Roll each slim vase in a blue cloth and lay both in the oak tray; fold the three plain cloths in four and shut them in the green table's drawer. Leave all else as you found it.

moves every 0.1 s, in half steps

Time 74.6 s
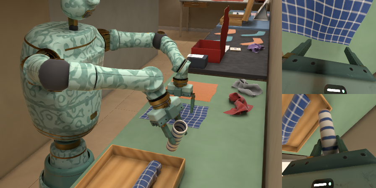C521 R528628483543590493575469558044e439565458 L542656594500600500593500464110e521587661

R480498571525520511500
R482500567525520511500
R482504564525518511500
R480508562525518511500
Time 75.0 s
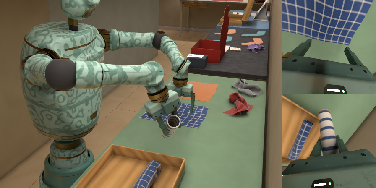C521 R524628497534594505585467540044e442565459 L542656594500600500593500464110e521587661

R479512564527520510500
R478516565528520511500
R478518565528522511500e513518504
R476522567528522514500e511520503
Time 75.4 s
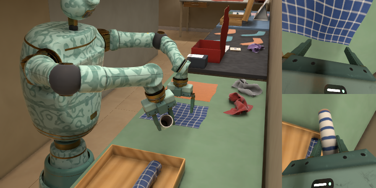C521 R519632511528594519593469519044e445569460 L542656594500600500593500464110e521587661

R476524567530520513500e511526503
R476524567528520511500e508534500
R476524564528522511500e506536500
R478526562528522511500
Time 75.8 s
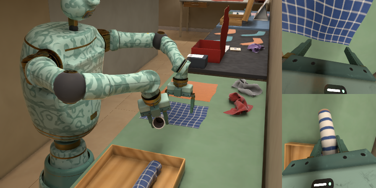C521 R514637525523591534597476498044e447576460 L542656594500600500593500464110e521587661

R479526561528520511500
R479528558525518511500
R480526554524518510500
R482524550523516508500
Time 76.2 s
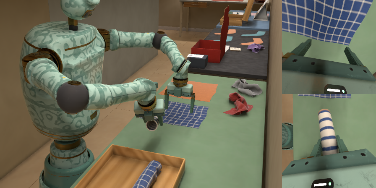C521 R510644537522585547597486480044e448584461 L542656594500600500593500464110e521587661

R482522547523516508500
R485518541520514508500
R486516537516512507500
R487514533514510506500
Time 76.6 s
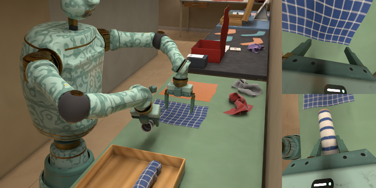C521 R507648546522579557595496469044e448591462 L542656594500600500593500464110e521587661

R492510525513508504500
R494504514
R496500504501502501500
hold
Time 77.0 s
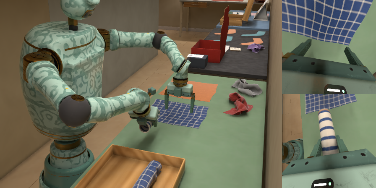C521 R506650550522577560594500465044e448594462 L542656594500600500593500464110e521587661

hold
B500501500
R500498500501500499500 B500505500
B500513500
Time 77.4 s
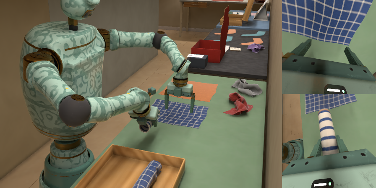C521 R506650550523577560594500465044e448594463 L542656595500600500593500464110e521587662

B500523500
B500532500
B500540500
B500548500
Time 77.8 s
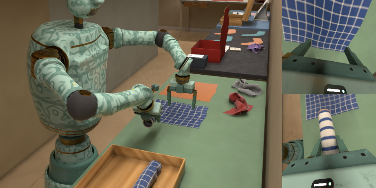C521 R511650562523576560594500465044e452594475 L547656607500600500593500464110e526587674

B500553500
B500557501
B500559501
B500561500
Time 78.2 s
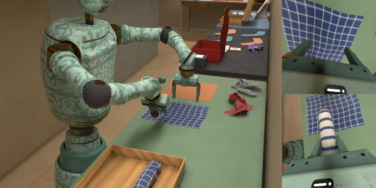C521 R519650585523576560594500465044e461594497 L555656630500600500594500465110e534587697

B500559500
B500558500
B500554500
B500549500
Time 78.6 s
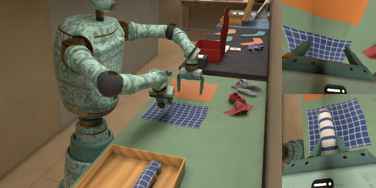C521 R528650608523577560594500465044e469594520 L564656653500600500593500464110e543587720

B500542500
B500535500
B500525500
B500516500
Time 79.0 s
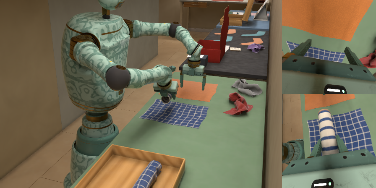C521 R533650623523577560594500465044e475594535 L569656668500600500593500465110e548587734

hold
hold
hold
R500520500 B500501500
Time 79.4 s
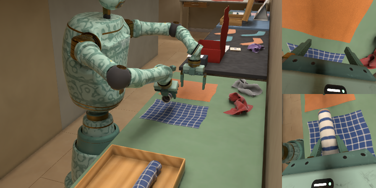C521 R533650624523576560594500465044e475594536 L570656669500600500593500464110e548587736

R501542504
R501558504
R501560501
R500554500
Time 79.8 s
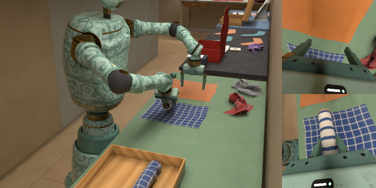C521 R534661625522576561594500465044e476600539 L570656669500600500593500465110e549587736

R499542501
R499530501
R500520500
R499514499
